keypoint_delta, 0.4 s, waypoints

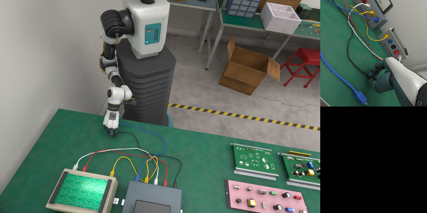R -202 854 479, -21 98 -7, 7 -5 -100, 6, tips 14 37 123, 26 57 125, 7 60 125, -10 41 63, -21 40 57. Base. Camera 870, 6 78 62, 100 -8 0

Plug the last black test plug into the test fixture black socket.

R501470495498499491503500504t503519492i496489496m498490496r500500496l500500496 B500500500
